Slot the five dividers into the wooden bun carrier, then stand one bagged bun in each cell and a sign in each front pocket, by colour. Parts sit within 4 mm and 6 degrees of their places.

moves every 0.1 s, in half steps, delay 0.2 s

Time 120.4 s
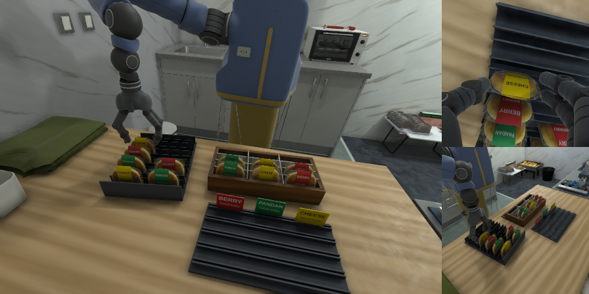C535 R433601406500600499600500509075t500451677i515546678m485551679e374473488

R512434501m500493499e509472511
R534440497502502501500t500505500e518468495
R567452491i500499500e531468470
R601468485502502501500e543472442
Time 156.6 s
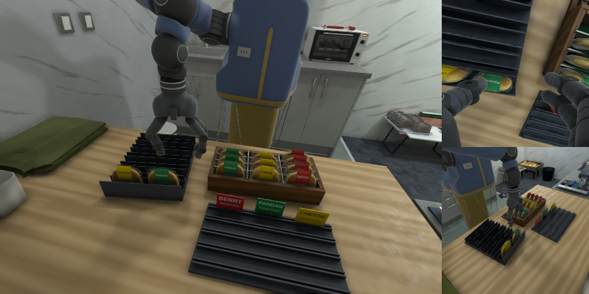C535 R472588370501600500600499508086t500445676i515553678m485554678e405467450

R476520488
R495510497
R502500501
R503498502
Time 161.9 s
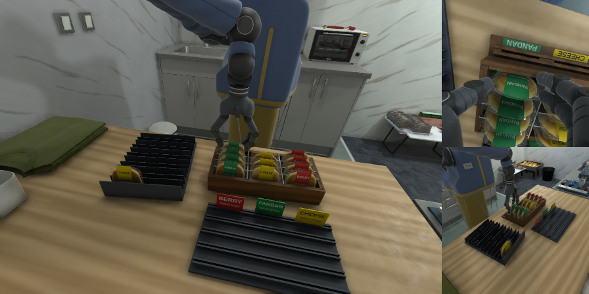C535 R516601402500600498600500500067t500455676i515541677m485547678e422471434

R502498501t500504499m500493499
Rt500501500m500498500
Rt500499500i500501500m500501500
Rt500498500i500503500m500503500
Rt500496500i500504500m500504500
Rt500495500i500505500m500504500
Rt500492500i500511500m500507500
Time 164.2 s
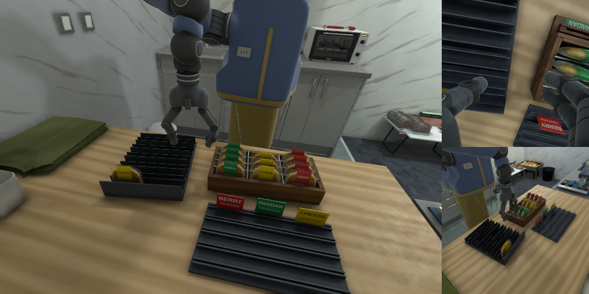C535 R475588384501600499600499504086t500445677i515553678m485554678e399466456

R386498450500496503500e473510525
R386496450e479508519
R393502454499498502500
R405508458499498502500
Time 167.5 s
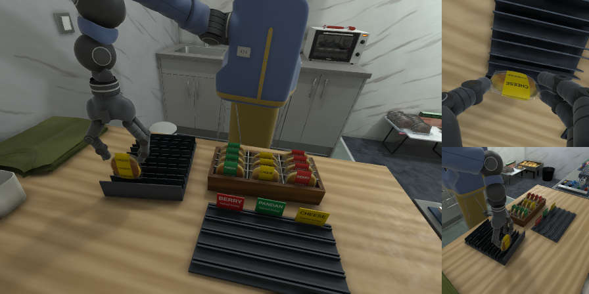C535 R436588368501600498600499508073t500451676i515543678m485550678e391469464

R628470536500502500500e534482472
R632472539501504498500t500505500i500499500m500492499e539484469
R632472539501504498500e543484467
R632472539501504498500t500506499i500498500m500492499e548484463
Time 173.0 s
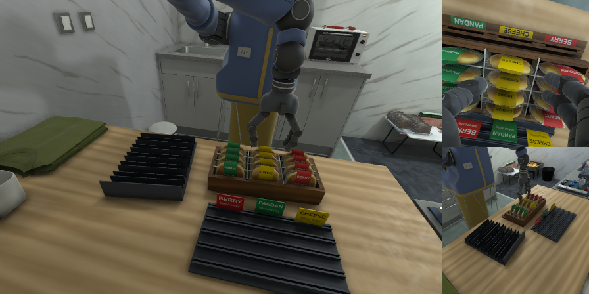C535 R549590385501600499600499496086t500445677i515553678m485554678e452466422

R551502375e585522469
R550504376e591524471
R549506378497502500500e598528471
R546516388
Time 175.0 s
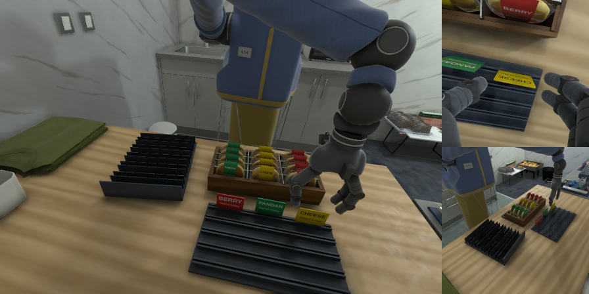C535 R567599338501600500600499495086t500445677i515553678m485554678e488480409

R498542503e507528490
R499534502
R500518503
hold
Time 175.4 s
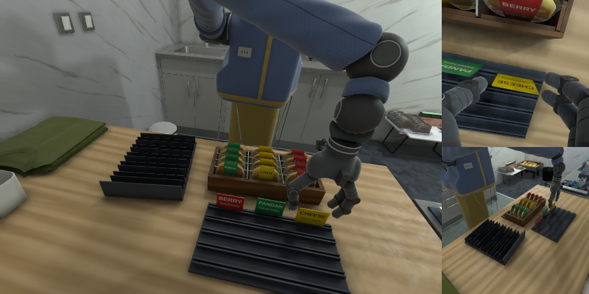C535 R566606338501600500600499495086t500445677i515553678m485554678e488484408

hold
hold
hold
Rt500509500i500491500m500492500
Rt500512500i500488500m500488500
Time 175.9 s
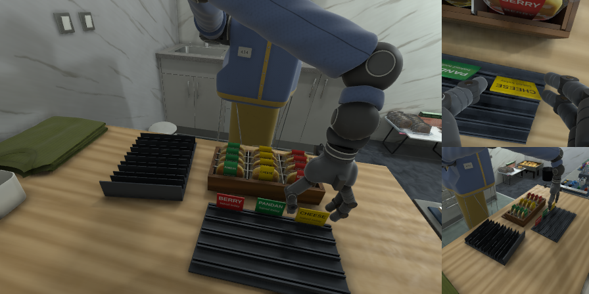C535 R567608338501600500600499495086t500445677i515553678m485554678e488485408

Rt500512500i500489500m500488500
Rt500502500i500499500m500499500
Rt500503499i500500499m500497499
Rt500506499i500499500m500494499
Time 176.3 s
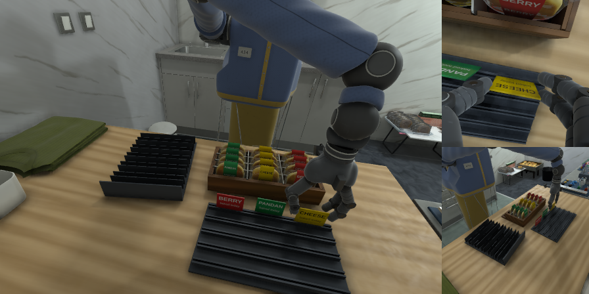C535 R566608338501600500600499495070t500453677i515543678m485548679e488485408

R502486501i500497500
R500464503t500508499i500495500m500491499
R498438510t500508499m500490499
R494418523500500503500i500496500
R491414545502498504500t500508499m500489499e484440523
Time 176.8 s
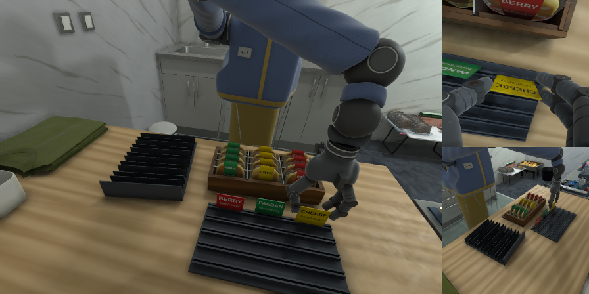C535 R566603338501600500600499495067t500454676i515540678m485548678e487481409

R485418567502498504500e469436527
R479428590502498504500e451440529
R470438606502498504500e441448529
R468450619504498505500e438454530
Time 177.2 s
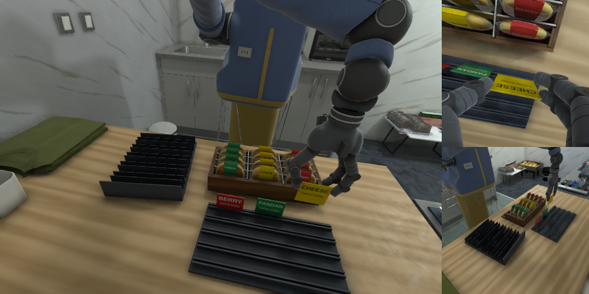C535 R564588346499600500600501495066t500455676i515537678m485548678e483470413

R466460625503498507500e439460531
R468470626503498507500e455444539
R468480629504498505500e465438544
R470494623504496505500e467456533
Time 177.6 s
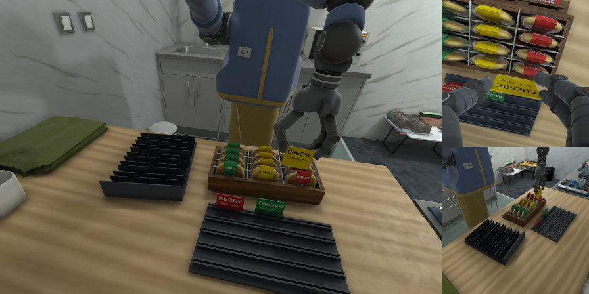C535 R558578370496600500600504497065t500455676i515537678m485548678e469459420

R472510610504498505500e467486516
R476530593504498505500e474508502
R479546578505498503500e481522492
R486564561505498503500e492536480
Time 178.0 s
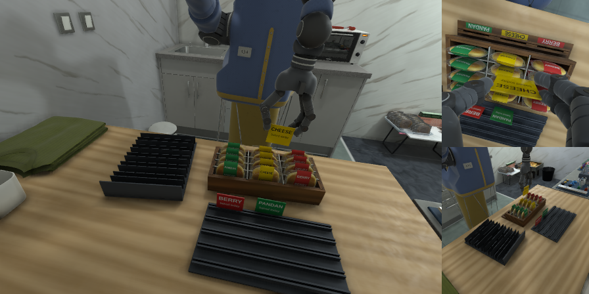C535 R551577397492600500600508499065t500455676i515537678m485548678e461450428

R492578546e503548471
R495582531500500503500
R497570518500498503500
R500546507
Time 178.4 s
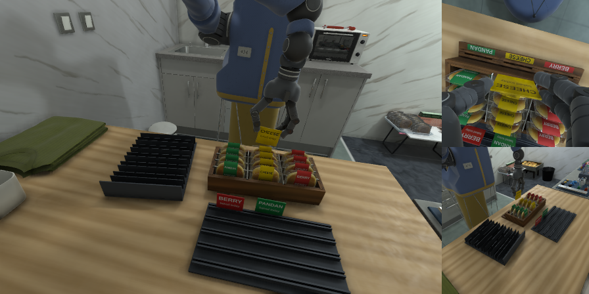C535 R548589407490599501599510500065t500455676i515537678m485548678e460455425

hold
R503502502
hold
hold
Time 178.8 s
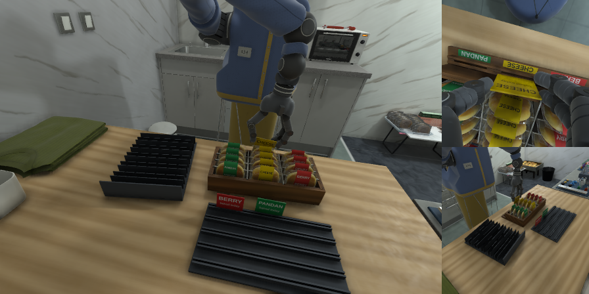C535 R547600409489599502599511501065t500455676i515537678m485548678e462462420

hold
hold
R504498501
hold
hold
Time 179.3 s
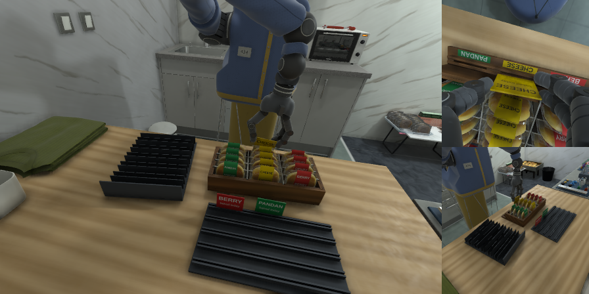C535 R547600409489599502599511501065t500455676i515537678m485548678e462462420

hold
R502502501
R502506501
R502508501
R503510502
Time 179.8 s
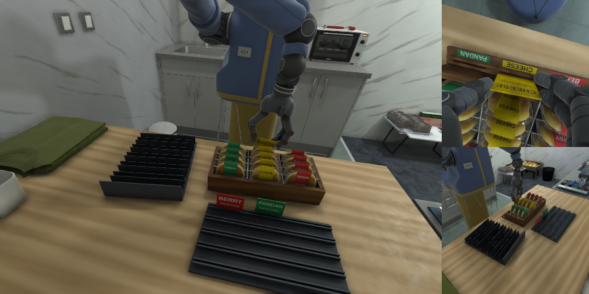C535 R547600409489599502599511501065t500455676i515537678m485548678e462462420

R506508502
R507508500
R504508501499500494500
R498510503500500490500
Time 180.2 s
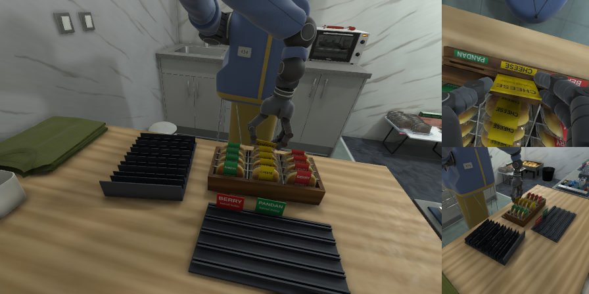C535 R548602409489599502599511501065t500455676i515537678m485548678e463464419

R490510503498500486500
R490512503498500486500e443520509
R493512503496500488500
R496508502499500492500
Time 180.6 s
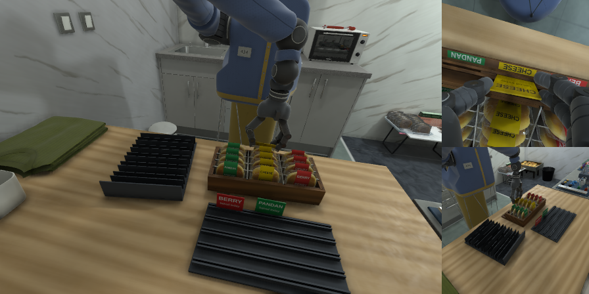C535 R547605410496600501600504501066t500454676i515537678m485547678e456467419

hold
hold
hold
Rt500504500m500495500
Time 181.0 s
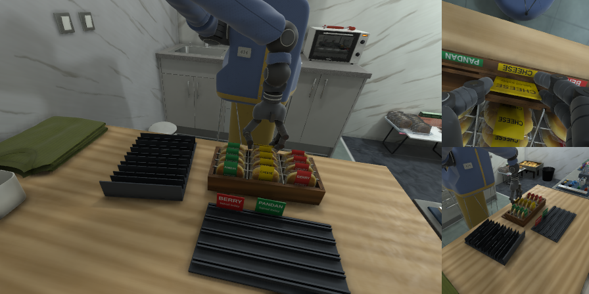C535 R546607410501600500600499501066t500454676i515537678m485547678e450470420

Rt500501500m500499500
Rt500498500i500502500m500501500
Rt500497500i500503500m500503500
Rt500496500i500505500m500504500
Rt500493500i500512500m500507500
Rt500495500i500512501m500504500
Rm500500499
hold
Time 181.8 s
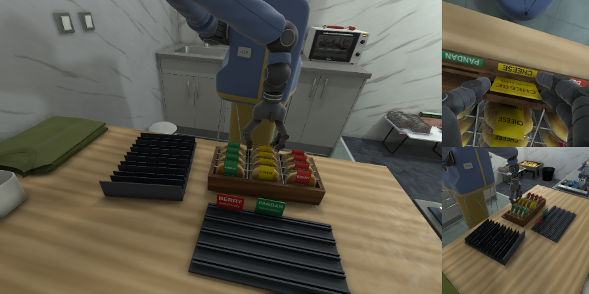C535 R546606410501600500600499501079t500448677i515545678m485554679e449470421

Ri500502500m500498500
R503484500
R502458497
R501438481
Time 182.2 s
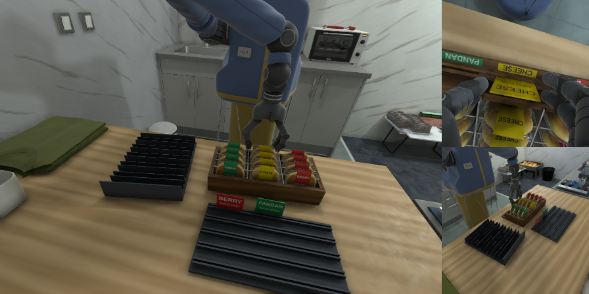C535 R546606410501600500600499501083t500447676i515551678m485552678e449470421

R499436456500502500500e491464520
R498450423e498474513
R494468393500504500500e508490503
R491486377e516506491
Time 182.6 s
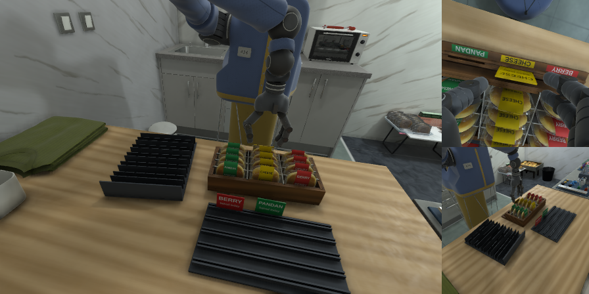C535 R545595403501600500600499500083t500447676i515552678m485552678e448462425

R491496369499504502500e523514484
R491502369499504502500e535520478
R493504371499504502500e539524476
R492508372497504500500e544524475
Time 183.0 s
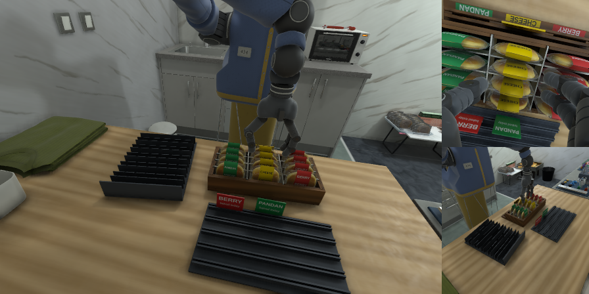C535 R543592381501600501600499498083t500447676i515552678m485552678e451463423

R492514379497504500500e546530473
R494522403e543534474
R498532437497502500500e529534479
R500528468e516528484
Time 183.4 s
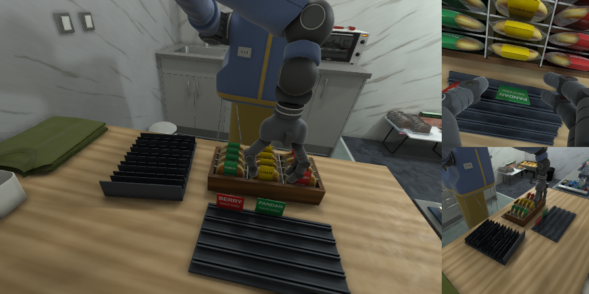C535 R540594352501600502600499495083t500447676i515552678m485552678e462469417

R501514488
hold
hold
hold
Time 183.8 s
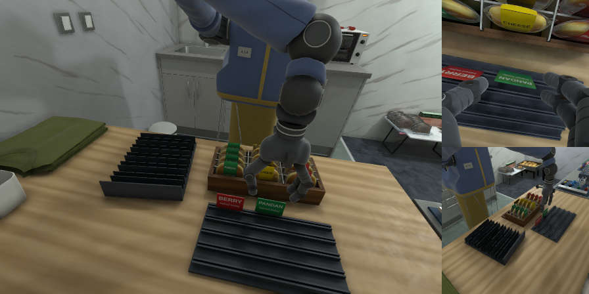C535 R540599345501600501600499494083t500447676i515552678m485552678e464472415

R503514502497500500500
R503532502
R502538504499500502500
R502528501
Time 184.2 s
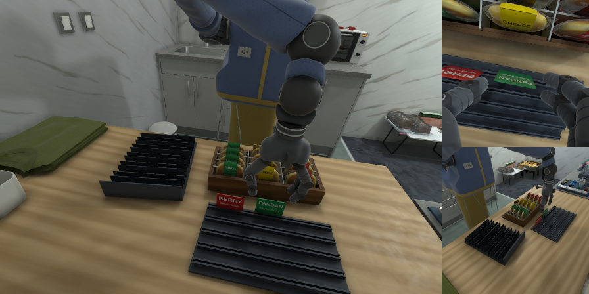C535 R540600345501600500600499494083t500447676i515552678m485552678e464473415

R503514502
R503504502
hold
hold
